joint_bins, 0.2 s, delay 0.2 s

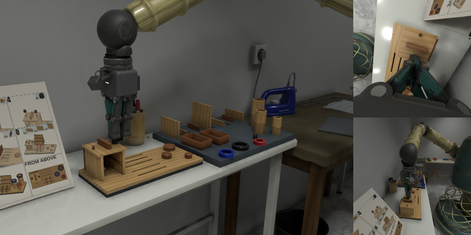R joints 117 -5 63 88 -59 -65 -4, 651 280 113, 1 0 -100, 99 -11 1, 0. Torso joints 410. Camera 21 766 377, 65 -71 -28, -73 -68 2

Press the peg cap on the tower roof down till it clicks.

126 127 126 127 127 130 128 0 128
